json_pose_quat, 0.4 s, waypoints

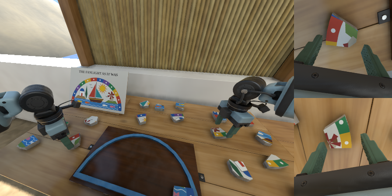R 553 -325 60, -1 0 -100, -99 -10 1, 65. L 457 360 50, -1 0 -100, -67 -75 1, 74. Base. Camera 229 6 425, 83 6 -55, 7 -100 0
{"right": {"position": [0.553, -0.325, 0.060], "rotation": [0.003, 0.742, -0.671, -0.003], "gripper": 0.065}, "left": {"position": [0.457, 0.360, 0.050], "rotation": [0.003, 0.934, -0.357, -0.003], "gripper": 0.074}, "base": [0.000, 0.000, 0.000]}

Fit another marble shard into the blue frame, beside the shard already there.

{"right": {"position": [0.559, -0.328, 0.050], "rotation": [0.000, 0.734, -0.679, -0.002]}}
